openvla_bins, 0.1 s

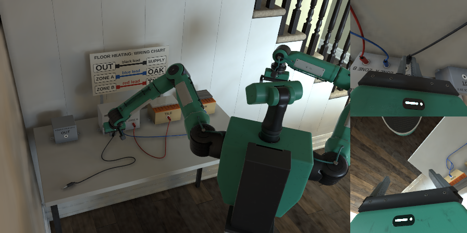R 474 -113 1705, -6 83 56, -96 -21 20, 110. L -345 95 1923, -25 45 86, -92 18 -36, 14. Base. Camera 1226, 6 -83 -56

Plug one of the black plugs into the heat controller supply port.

128 128 128 128 128 128 255 127 126 130 128 128 128 1 128 128 128
